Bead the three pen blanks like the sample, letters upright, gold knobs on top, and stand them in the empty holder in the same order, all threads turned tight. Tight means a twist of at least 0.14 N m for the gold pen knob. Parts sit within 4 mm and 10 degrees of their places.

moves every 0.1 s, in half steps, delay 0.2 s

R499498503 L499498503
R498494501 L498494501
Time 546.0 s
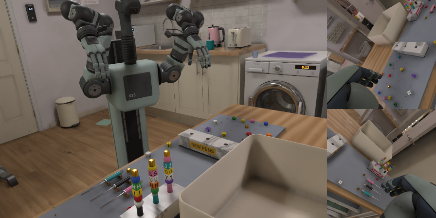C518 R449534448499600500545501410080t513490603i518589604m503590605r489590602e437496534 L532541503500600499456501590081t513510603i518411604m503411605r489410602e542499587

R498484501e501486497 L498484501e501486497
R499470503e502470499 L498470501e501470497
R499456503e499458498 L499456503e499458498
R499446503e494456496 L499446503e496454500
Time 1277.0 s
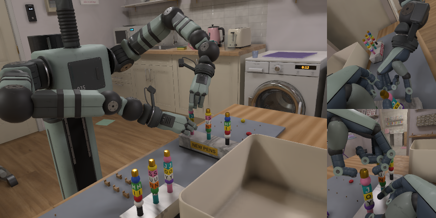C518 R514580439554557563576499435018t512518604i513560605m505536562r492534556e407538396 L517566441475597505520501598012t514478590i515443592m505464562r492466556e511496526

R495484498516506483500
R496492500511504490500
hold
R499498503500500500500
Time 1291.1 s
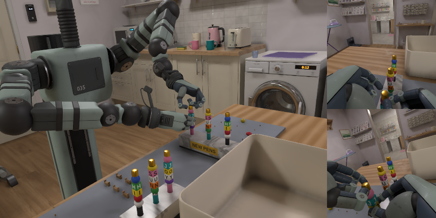C518 R516575442564538567572500431002t513527603i514547605m505538553r492536547e405546396 L518566441492571430401500511012t514478590i514443592m505464562r492466556e507489527

Lt500496500i500504500
Lt500495500i500505500
Li500505500
Li501505500
Lt500498500i501505500
Lt500503500i501505500
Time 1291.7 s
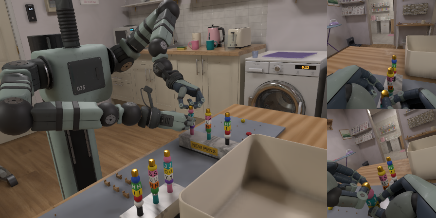C518 R516575441564538567572500431002t513528603i514547605m505538553r492536547e405546396 L518566441492571430401500511006t514474591i515448592m505464562r492466556e507489527

Lt500504500i500505500
Lt501495497i501506496m500500499r500500499
Lt501487494i502511492m500500497r500500497
Lt501488495i502509493
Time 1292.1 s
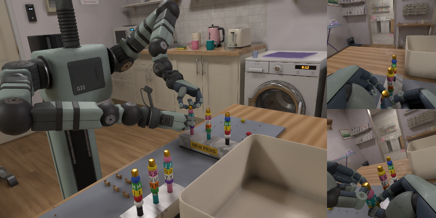C518 R516575441564538567572500431002t513527603i514547605m505538553r492536547e405546396 L518566441492571430401500511005t514476591i515453592m505464562r492466556e507489527

Lt501488495i502511493m500500497
Lt501488494i501512492m500500497r500500498
Lt501486493i501514491r500500498
Lm500500497r500500498
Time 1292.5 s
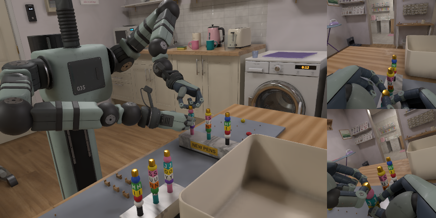C518 R516575441564538567572500431002t513527603i514547605m505538553r492536547e404546396 L518566441492571430401500511003t515474590i517453592m505464559r492466553e507489527

L498500501500510500500t502485492i503514490r500500498
L497500499500526500500i503515490m500500497r500500498
L500500500501540502500t502484491r500500498e539544572
R500498504 L499500498501550502500i503516489r500499498
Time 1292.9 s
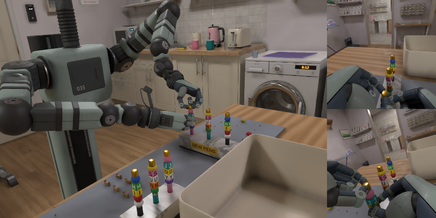C518 R516575441564538567572500431002t513527603i514547605m505538553r492536547e404546396 L518566441489571430401500516003t514474591i515453592m505464556r492466550e508489529

L498498496498556501500t502481489i504517488m500499498
R500498504 L496498495497558499500t502479487i504519486
R502498504 L495496494497558499500t502477484i504520484r500499499
L492496493500558500500i505520484
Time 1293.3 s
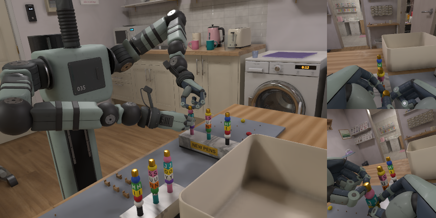C518 R516575441564538567572500431002t513527603i514547605m505538553r492536547e404546396 L518566441464571439413499550003t516474591i516453591m505463553r492465548e515498543

L490496494500558500500m500499500r500499499
L488496494498560501500t501477483i505520485
L489496496498558501500
L489496496500558500500
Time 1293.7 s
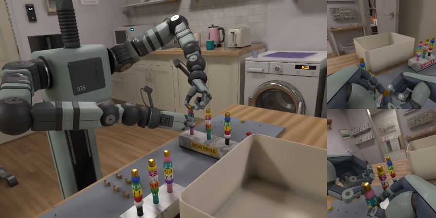C518 R516575441564538567572500431002t513527604i514547605m505538553r492536547e404546396 L517566441443571458441500580003t517473592i516454591m505462553r492464547e517504546

L488496494500552500500
L488496494500544500500
Rt505539478i508465475 L489496496500530500500t500477482
Lt500477484i504518487
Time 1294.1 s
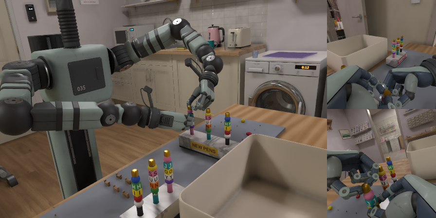C518 R516575441564538567572500431003t514526604i514546604m505538553r492536547e404546396 L517566441431570482475500597003t518473592i516454591m505462553r492464547e519507538

L490496498t499489494i502509495
Lt500501500i500501500
L492496497502502499500i500499500
Lt500501500
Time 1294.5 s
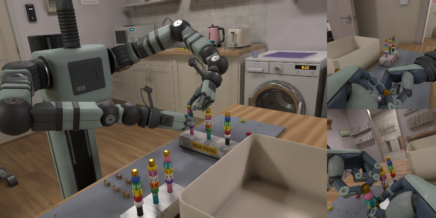C518 R516575441564538566572500430003t513525604i514545604m505538553r492536547e404546396 L517566441430570488484501599003t518473592i516454591m505462553r492464547e519509534

Lt501500500i500499500
Lt501501499i500498500
Lt500505499i499493500m500501501r500501501
Lt498507498i499490500m500501504r500501504
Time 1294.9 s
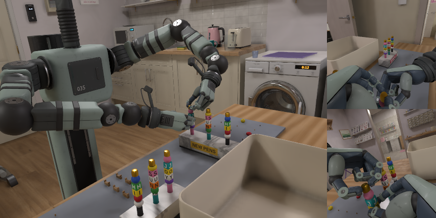C518 R517575442564538567572500431002t513527604i514546605m505538553r492536547e405546396 L516566441430571489485500599006t518476592i516452591m505462553r492464547e519509533

Rt506537478i509464473 Lt497507499i499490501m500500505
Lt497503499m500500505r500501505
Lt498500500i499497500m500500505r500501505
Lm500501504
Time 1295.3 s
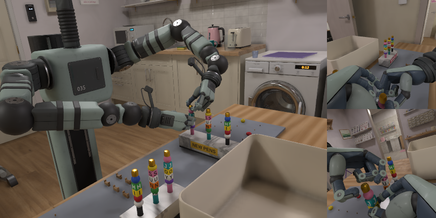C518 R517575442564538567572500431002t513527604i514546605m505538553r492536547e405546396 L516566441430571489485500599017t516482591i515442591m505463557r492465551e519509533

R497498499 Lt499499500m500501503
L501498502r500500501
R496498500 L502496504500482500500m500500501
L500494504500456500500
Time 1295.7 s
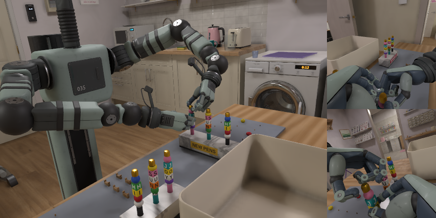C518 R517575442564538567572500431002t513527604i514547605m505538553r492536547e405546396 L516566441430571489485500599017t514481591i514440591m505464561r492466555e519508533

L496492506499430498500
L495494509501412497500e491478564
L495498509502404499500e488476539
L495500504502404499500
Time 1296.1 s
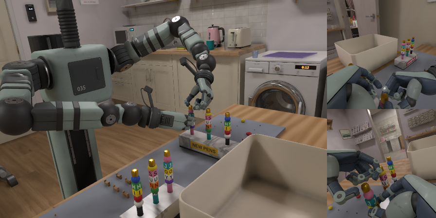C518 R517575442564538567572500431002t513527604i514547605m505538553r492536547e405546396 L517565441439570464449500586017t514481590i514440591m505463562r492466555e518505542

L495504503502408499500t500499500i500501500e478456446
L495504503501418497500t500498500
L496502502500432496500t501491497i502508497m500500499r500500499
L497500499498458496500t500498500i500502500m500500501r500500501
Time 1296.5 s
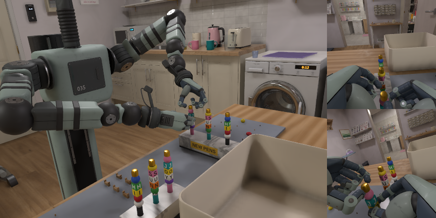C518 R517575442564538567572500431002t513527604i514547605m505538553r492536547e405546396 L517566441474571434406498535016t514481590i514441591m505463562r492466555e514498543

Lt501494498i501506498m500500499r500500499
Lt499504502i499498502m500500501r500500501
Lt499500500i500502500
Lt500502501i500497501
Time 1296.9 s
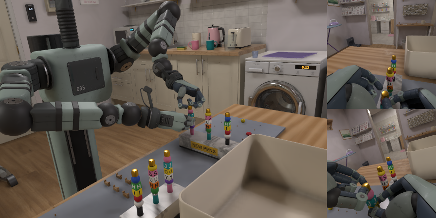C518 R516575441564537567572500431002t513527604i514547605m505538553r492536547e405546396 L518566441492570429401500511008t515476589i515446590m505463562r492466555e508490528

L496498500
R497498499
R496498497
hold
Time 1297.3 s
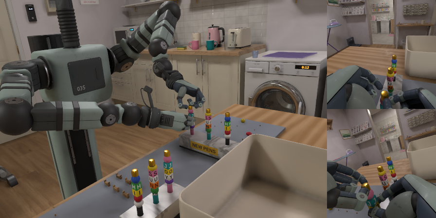C518 R516575442564538567572500431002t513527604i514547605m505538553r492536547e405546396 L518566441492570429401500511011t514477590i515444591m505463563r492466556e508490528

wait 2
L497498499t500499500i500501500
R496498502 Lt500495500i500504500
L496498500
Li500504500
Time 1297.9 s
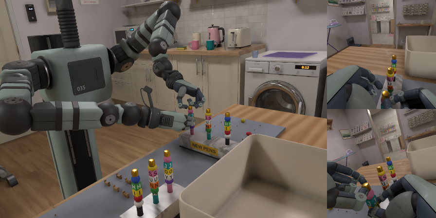C518 R516575441564538567572500431002t513527604i514547605m505538553r492536547e404546396 L518566441492570429401500511011t514477590i515444591m505463563r492466556e508490528

Lt500503500i500504501
L498498501500502500500i500504501
L499500498500514500500t500503500i501505500
L499500498500530500500i501505500
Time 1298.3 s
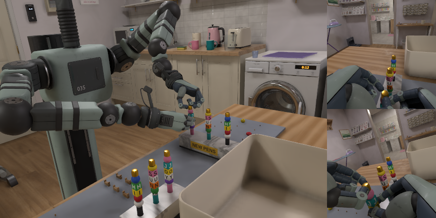C518 R516575441564538567572500431002t513527604i514547605m505538553r492536547e404546396 L517566441492570429401500511007t514475590i515448592m505463563r492466556e508490528

L500500500500544500500i501505500
R498498501 L500498500500552500500i500505500
L498498496498556501500t500497499i500502498
R500498500 L497498495498558501500t501489495i502509493m500500498r500500498e521544539
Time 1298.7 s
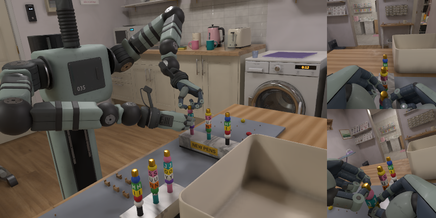C518 R516575441564538567572500431002t512527604i514547605m505538553r492536547e404546396 L517566440476571434406500534006t514477591i516453592m505463563r492466556e513495538

L496498497500558500500t502480490i504516487m500500497
L496496497500558500500t503477487i505519484r500500497
L495496498500556500500t503479488m500500497
L495496498498556501500t502477486i505522483m500500497r500500498
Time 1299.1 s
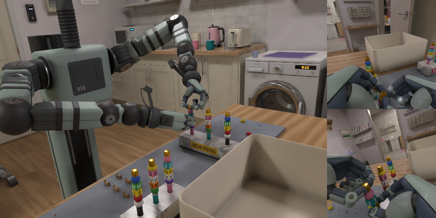C518 R516575441564538567572500431002t513527604i514546605m505538553r492536547e404546396 L517566440451571449428500569003t515474590i516454591m505463561r492466554e517503547

L495496498498558501500r500500498
L493498499500556500500m500500497r500500498
R498498501i508465475 L493498499500548500500t501477484r500500498
L494498501501540502500
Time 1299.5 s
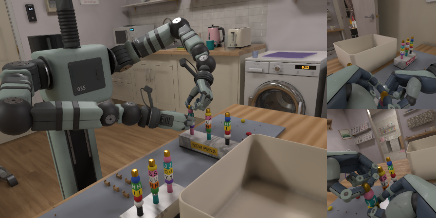C518 R516575441564538566572500430003t514526604i514546605m505538553r492536547e404546396 L516566440435571472462501592003t517474591i516454591m506463557r492466552e519507542

L494498501503524501500t500476482m500500498r500500498
Lt499481487i504517488
Lt499493497i501506497m500500499r500499500
Lt499500500i500501500m500500501r500500501
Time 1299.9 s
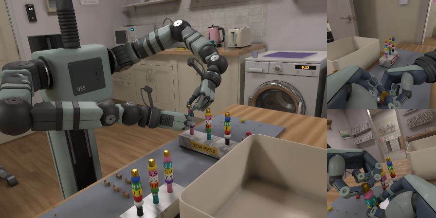C518 R517575441565538566572500430003t514525604i514545604m505538553r492536547e404546396 L516566440431571488484501599003t518474592i516455591m506463555r492466549e519509534

L495498503t499501500i500499500
hold
L498500501t500501499i500498500
L498500501500500500500t501503499i500497500
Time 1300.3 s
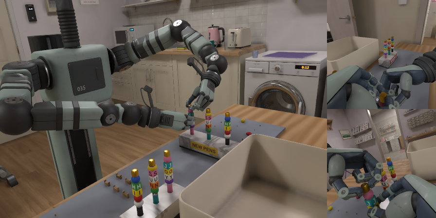C518 R517575441564538567572500431003t513526604i514546605m505538553r492536547e404546396 L516566441430571489485500599005t517476593i516454592m506463555r492466550e519509534

Lt499506499i499491500m500500502r500500502
Lt497507499i498488500m500500504r500500503
Lt497504499m500500505r500500504
Lt497500499m500500504r500500503
